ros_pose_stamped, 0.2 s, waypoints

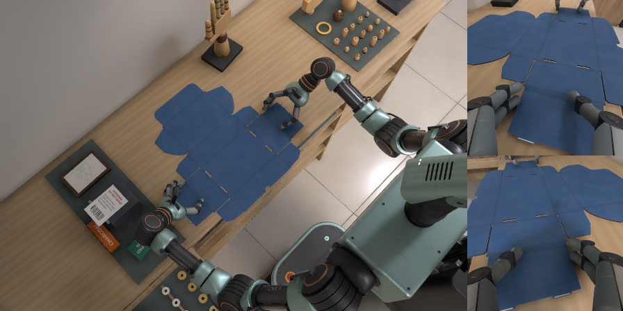R 556 -156 21, 15 73 -66, 98 -18 3, 73, tips 0 -44 145, 12 44 147, -12 47 146. L 562 247 21, 17 -74 -65, -98 -20 -3, 73, tips 0 45 145, 12 -44 147, -12 -47 146. Base. Camera 158 432 1402, 27 -26 -93, -71 -71 -1
right_pose: {position: {x: 0.5561, y: -0.1563, z: 0.0212}, orientation: {x: -0.695, y: -0.591, z: -0.323, w: 0.252}}
right_gripper: {position: 0.0728}
right_thumb: {thumb_x: 0.0000, thumb_y: -0.0445, thumb_z: 0.1449}
right_index: {index_x: 0.0115, index_y: 0.0439, index_z: 0.1466}
right_middle: {middle_x: -0.0115, middle_y: 0.0469, middle_z: 0.1463}
left_pose: {position: {x: 0.5619, y: 0.2473, z: 0.0211}, orientation: {x: 0.699, y: -0.581, z: 0.333, w: 0.252}}
left_gripper: {position: 0.0730}
left_thumb: {thumb_x: 0.0000, thumb_y: 0.0448, thumb_z: 0.1452}
left_index: {index_x: 0.0115, index_y: -0.0438, index_z: 0.1469}
left_middle: {middle_x: -0.0115, middle_y: -0.0469, middle_z: 0.1463}
base: {forward: 0.0000, left: 0.0000, turn_left: 0.000}

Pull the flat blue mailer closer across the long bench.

right_pose: {position: {x: 0.5529, y: -0.1561, z: 0.0146}, orientation: {x: -0.700, y: -0.586, z: -0.311, w: 0.263}}
right_gripper: {position: 0.0571}
right_thumb: {thumb_x: 0.0000, thumb_y: -0.0436, thumb_z: 0.1454}
right_index: {index_x: 0.0115, index_y: 0.0425, index_z: 0.1466}
right_middle: {middle_x: -0.0115, middle_y: 0.0323, middle_z: 0.1463}
left_pose: {position: {x: 0.5585, y: 0.2469, z: 0.0152}, orientation: {x: 0.704, y: -0.576, z: 0.321, w: 0.263}}
left_gripper: {position: 0.0574}
left_thumb: {thumb_x: 0.0000, thumb_y: 0.0463, thumb_z: 0.1452}
left_index: {index_x: 0.0115, index_y: -0.0454, index_z: 0.1464}
left_middle: {middle_x: -0.0115, middle_y: -0.0327, middle_z: 0.1464}
base: {forward: -0.0001, left: -0.0001, turn_left: 0.000}
